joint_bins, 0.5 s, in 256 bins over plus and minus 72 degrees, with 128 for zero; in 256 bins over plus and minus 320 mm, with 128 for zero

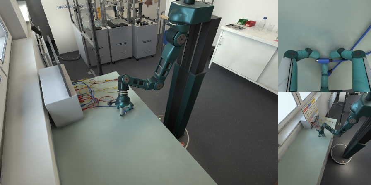R joints 7 12 106 35 -95 129, 469 14 -2, 0 0 -100, -58 -81 0, 31, tips 0 -23 137, 21 12 137, -21 12 136. Torso joints 689. Base. Camera 753 685 792, -40 -65 -64, -86 50 2

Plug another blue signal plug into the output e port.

128 129 128 128 128 128 27 128 130 128 126 127 128 130 127 128 128 128 128 128
